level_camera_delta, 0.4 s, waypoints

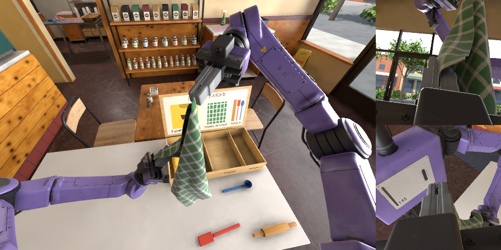R 19 158 232, -54 33 -77, -82 -1 57, 3. L -59 389 264, 66 -72 23, 34 1 -94, 6. Base. Head 0 46. Camera 798, 0 72 70, 100 0 0

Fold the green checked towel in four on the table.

R501525500526493484502 L469498507493509523494 B500500501 E503500
